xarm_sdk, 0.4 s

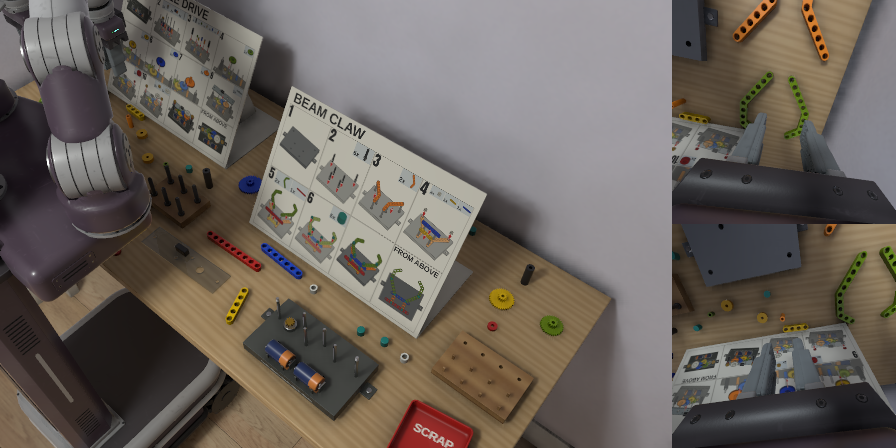R 343 189 170, -1 0 -100, 1 100 0, 25. L 290 404 133, 0 0 -100, 0 100 0, 45. Base. Camera -232 -898 1029, 49 40 -78, 63 -77 0
right.set_servo_cartesian([343.4, 189.2, 170.4, 179.9, -0.3, 179.7])
right.set_gripper_position(223)
left.set_servo_cartesian([289.6, 403.6, 133.1, -179.7, -0.1, -179.9])
left.set_gripper_position(406)
base.move(0.0, 0.0, 0.0)

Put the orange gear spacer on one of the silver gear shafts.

right.set_servo_cartesian([340.7, 189.4, 144.1, 180.0, -0.3, 179.7])
left.set_servo_cartesian([289.9, 404.8, 132.4, -179.6, -0.1, -179.9])
base.move(0.0, 0.2, 0.0)
